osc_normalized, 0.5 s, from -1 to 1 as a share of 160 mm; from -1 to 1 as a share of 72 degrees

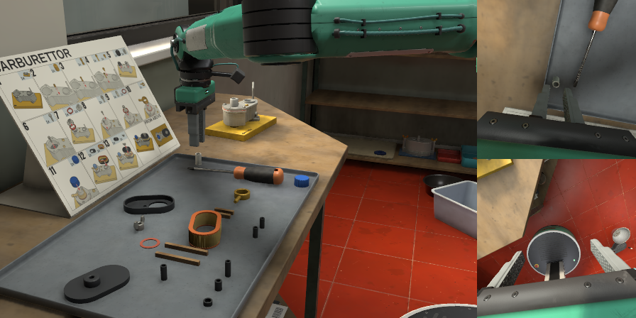R 487 -117 259, 0 0 -100, 0 -100 0, 110. L 640 385 65, 0 0 -100, -33 94 0, 23. Base. Camera -62 1171 404, 56 -75 -34, -80 -60 1

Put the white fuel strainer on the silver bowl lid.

[0.000, 0.000, 0.000, 0.000, 0.000, 0.000, -1.00, -0.004, -0.016, -0.171, 0.000, 0.001, 0.007, 0.59, 0.000, 0.000, 0.000]
